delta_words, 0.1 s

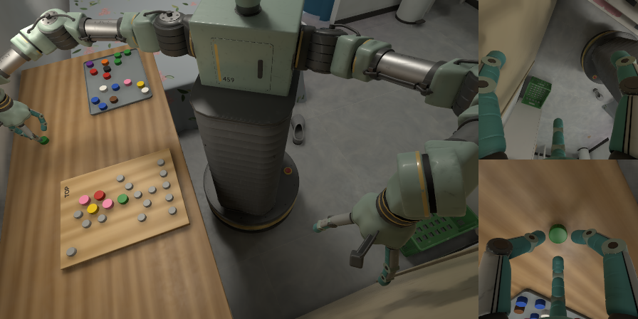R -780 746 593, 0 100 0, -59 0 80, 41, tips 0 -28 147, 25 14 147, -25 14 147. L 220 532 145, 0 100 0, -97 0 23, 142, tips 0 82 147, 71 -41 147, -71 -41 147. Base. Camera 1574, -3 85 53, 100 4 0

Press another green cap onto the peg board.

R left 1 down 24 tipaway 0 close 6t500505500i495497500m505497500 L right 0 tipaway 0 B500500500
